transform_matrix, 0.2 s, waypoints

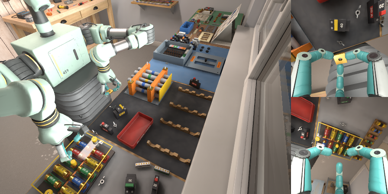R 451 -336 1011, 0 0 -100, -16 -99 0, 42, tips 0 -29 133, 25 14 132, -25 14 133. L 300 40 890, 1 -1 -100, 17 -99 1, 30, tips 0 24 132, 22 -12 133, -19 -9 131. Base. Camera 814 -429 1492, -36 61 -70, 88 48 -4
right matrix: 0.987 -0.161 -0.003 0.451 -0.161 -0.987 -0.002 -0.336 -0.003 0.003 -1.000 1.011; gripper: 0.042; thumb: 0.000 -0.029 0.133; index: 0.025 0.014 0.132; middle: -0.025 0.014 0.133
left matrix: 0.985 0.171 0.006 0.300 0.171 -0.985 -0.009 0.040 0.004 0.010 -1.000 0.890; gripper: 0.030; thumb: 0.000 0.024 0.132; index: 0.022 -0.012 0.133; middle: -0.019 -0.009 0.131
base: 0.000 0.000 0.000

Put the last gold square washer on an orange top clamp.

right matrix: 0.987 -0.161 -0.003 0.451 -0.161 -0.987 -0.002 -0.335 -0.003 0.002 -1.000 1.011; gripper: 0.041
left matrix: 0.984 0.179 -0.001 0.325 0.179 -0.984 0.002 0.109 -0.001 -0.003 -1.000 0.896; gripper: 0.015; thumb: 0.000 0.009 0.123; index: 0.000 0.002 0.116; middle: 0.000 -0.002 0.118
